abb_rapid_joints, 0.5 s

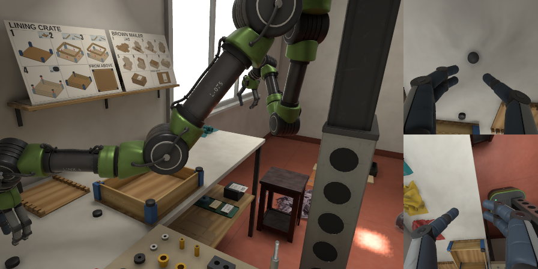R joints 50 4 135 30 -102 153, 376 -472 289, 8 -1 -100, -99 11 -8, 44, tips 0 -31 146, 12 30 146, -12 30 146. L joints 40 29 65 25 -62 139, 582 582 91, 0 -1 -100, 100 7 0, 44, tips 0 31 146, 12 -30 146, -12 -30 147. Torso joints 679. Base. Camera -120 807 553, 49 -81 -31, -85 -52 2
T_ROB_R: MoveAbsJ [49.9,4.4,135.1,30.1,-102.0,152.7], vmax, fine, tool0;
T_ROB_R: g_MoveTo 43.6;
T_ROB_R: Set_thumb [0.0,-30.9,145.6];
T_ROB_R: Set_index [11.5,29.8,146.4];
T_ROB_R: Set_middle [-11.5,29.8,146.4];
T_ROB_L: MoveAbsJ [39.8,29.1,64.7,25.5,-62.4,138.7], vmax, fine, tool0;
T_ROB_L: g_MoveTo 43.8;
T_ROB_L: Set_thumb [0.0,30.9,145.6];
T_ROB_L: Set_index [11.5,-29.8,146.5];
T_ROB_L: Set_middle [-11.5,-30.1,146.7];
Set_torso [678.6];
Set_base [0.0,0.0,0.0];

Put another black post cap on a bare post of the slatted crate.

T_ROB_R: g_MoveTo 44.1;
T_ROB_R: Set_thumb [0.0,-31.1,145.9];
T_ROB_R: Set_index [11.5,30.4,146.9];
T_ROB_R: Set_middle [-11.5,30.4,146.9];
T_ROB_L: MoveAbsJ [40.3,32.8,48.9,28.0,-50.3,134.1], vmax, fine, tool0;
T_ROB_L: g_MoveTo 44.2;
T_ROB_L: Set_thumb [0.0,31.2,145.7];
T_ROB_L: Set_index [11.5,-29.9,146.4];
T_ROB_L: Set_middle [-11.5,-30.2,146.6];
Set_base [-0.1,0.0,0.0];
